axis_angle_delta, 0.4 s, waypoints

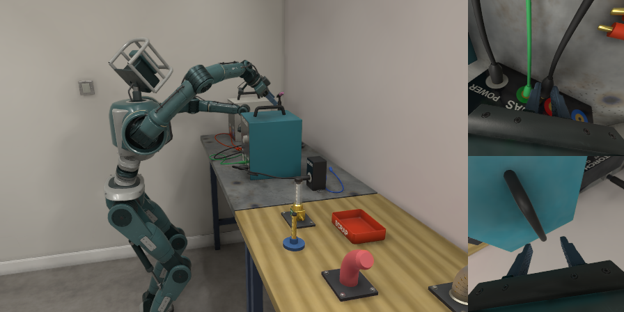R 637 -76 1225, 69 14 -71, 10 95 29, 56. L 681 249 933, 44 -15 -88, -8 97 -21, 20. Base. Camera 93 -1645 1487, 21 93 -30, 97 -23 -3

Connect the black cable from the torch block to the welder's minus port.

right position: 0.0 0.0 -3.1
left position: -6.7 -1.7 5.4; rotation: 0.86 0.16 -0.48 4.5; gripper: 0.0
base: 0.0 0.0 0.0
